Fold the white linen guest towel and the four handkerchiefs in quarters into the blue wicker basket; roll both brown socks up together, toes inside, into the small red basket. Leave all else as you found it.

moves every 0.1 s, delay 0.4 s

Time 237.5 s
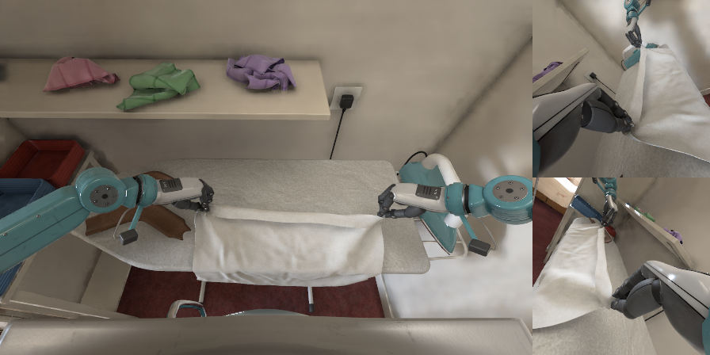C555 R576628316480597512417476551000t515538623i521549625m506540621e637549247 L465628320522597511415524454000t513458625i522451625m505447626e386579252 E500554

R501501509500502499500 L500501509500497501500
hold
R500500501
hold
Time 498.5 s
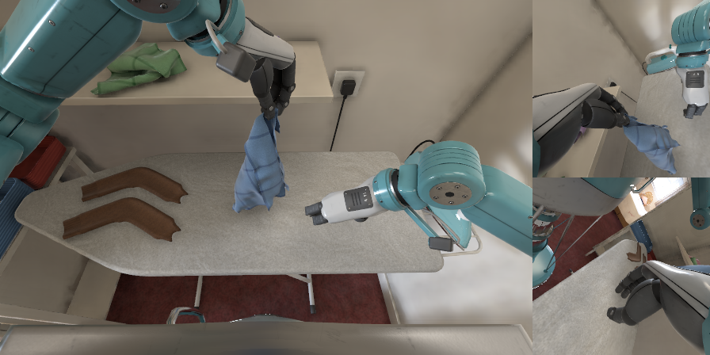C555 R537608302500596529400503493031t515524624i521570626m504570625e621577259 L504557320500600500431500427000t517449624i521435625m504446625e424545303 E500554

R489496498504500500500 L502501505500486501500e504481503
R489495498504500500500 L501502505500486500500e502481502
R490495499504500500500 L501502505500488500500e502483501
R490495499503500500500 L501500505501490500500e504488501
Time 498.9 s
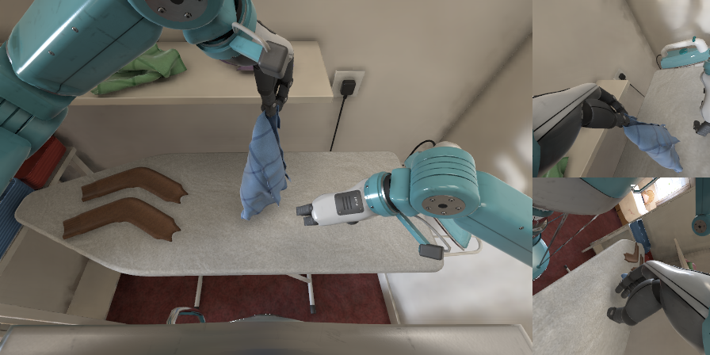C555 R532606301501593536400503493031t515524624i521570626m504570625e618579260 L505557323500600500449500414000t517449624i521435625m504446625e427543304 E500554

R493498498502500500500 L501501503500492500500e504493501
R495499499 L501501502500495500500e502492500
R498499500501500500500 L500500501500497500500
hold
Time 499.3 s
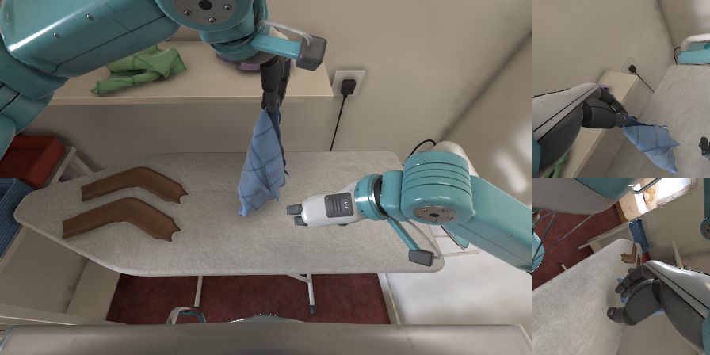C555 R527604301501591542400504493031t515524624i521570626m504570625e614582263 L506558325500600500467500406000t518449624i521435625m504446625e428535305 E500554

hold
hold
hold
hold
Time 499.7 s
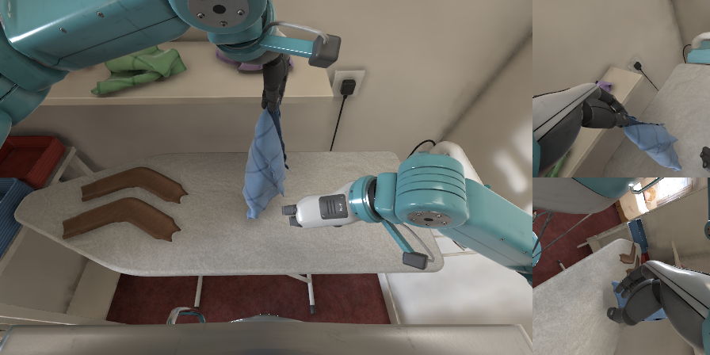C555 R526603301501590544400504494031t515524624i521570626m504570625e612583264 L506558326500600500474500403000t518449624i521435625m504446625e430532305 E500554

hold
hold
hold
hold
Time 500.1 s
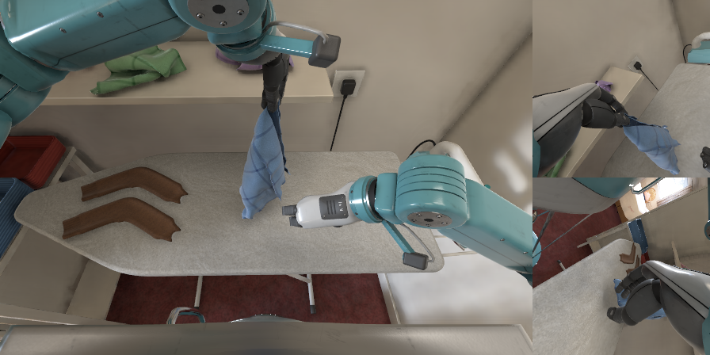C555 R526603301501590544400504493031t515524624i521570626m504570625e612583264 L506558326500600500474500403000t518449624i521435625m504446625e430532305 E500554

hold
hold
hold
hold
